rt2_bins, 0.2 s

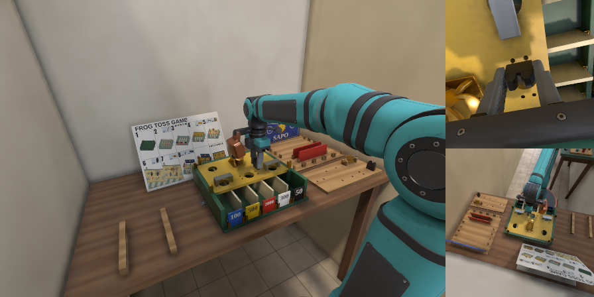R 532 -78 934, 0 0 -100, -100 2 0, 33. Base. Camera -72 333 1354, 83 -36 -43, -43 -90 -6

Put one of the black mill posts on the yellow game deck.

0 128 129 122 128 128 128 255 128 128 128
